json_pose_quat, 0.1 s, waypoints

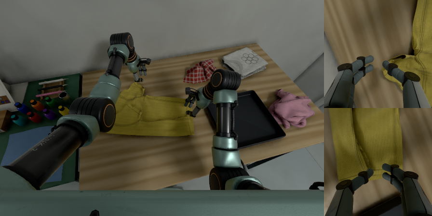R 497 -123 858, 14 36 -92, 99 -12 10, 19, tips 0 -19 146, 12 17 147, -12 17 147. L 696 104 858, 18 -21 -96, -96 16 -22, 19, tips 0 19 146, 12 -18 147, -12 -18 147. Base. Head 0 57. Camera 123 -1 1449, 54 0 -84, 0 -100 0
{"right": {"position": [0.497, -0.123, 0.858], "rotation": [0.089, -0.728, -0.657, -0.174], "gripper": 0.019, "thumb": [0.000, -0.019, 0.146], "index": [0.012, 0.017, 0.147], "middle": [-0.012, 0.017, 0.147]}, "left": {"position": [0.696, 0.104, 0.858], "rotation": [0.003, -0.633, 0.761, -0.139], "gripper": 0.019, "thumb": [0.000, 0.019, 0.146], "index": [0.012, -0.018, 0.147], "middle": [-0.012, -0.018, 0.147]}, "base": [0.000, 0.000, 0.000], "head": [-0.001, 1.002]}

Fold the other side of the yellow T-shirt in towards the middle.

{"right": {"position": [0.549, -0.135, 0.866], "rotation": [0.055, -0.751, -0.653, -0.082], "gripper": 0.030, "thumb": [0.000, -0.024, 0.146], "index": [0.012, 0.023, 0.147], "middle": [-0.012, 0.023, 0.147]}, "left": {"position": [0.678, 0.144, 0.866], "rotation": [0.025, -0.656, 0.751, -0.071], "gripper": 0.030, "thumb": [0.000, 0.024, 0.146], "index": [0.012, -0.023, 0.147], "middle": [-0.012, -0.023, 0.147]}, "head": [0.002, 1.001]}
